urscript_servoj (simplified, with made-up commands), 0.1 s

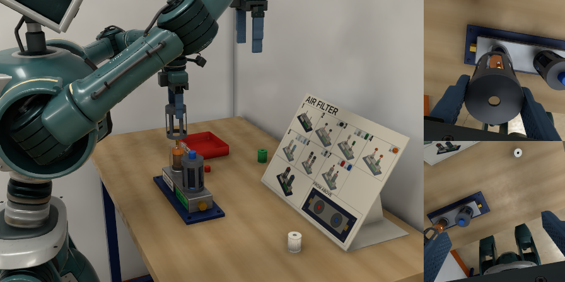R joints 124 5 -86 52 -66 115 -126, 479 -27 477, 0 0 -100, 0 -100 0, 110. L joints 97 65 -82 126 -79 100 -112, 351 252 243, -1 1 -100, 11 -99 -1, 59. Torso joints 452. Base. Camera 156 -1096 674, 20 91 -36, 98 -22 -1
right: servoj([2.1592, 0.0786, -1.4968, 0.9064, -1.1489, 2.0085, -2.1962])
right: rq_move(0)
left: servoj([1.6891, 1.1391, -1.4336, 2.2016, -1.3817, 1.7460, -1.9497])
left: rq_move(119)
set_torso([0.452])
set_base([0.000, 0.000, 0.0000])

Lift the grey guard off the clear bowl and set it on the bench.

right: servoj([2.1598, 0.0772, -1.4967, 0.9058, -1.1488, 2.0087, -2.1955])
left: servoj([1.6785, 1.2539, -1.4200, 2.2063, -1.3885, 1.7607, -2.0153])
left: rq_move(141)
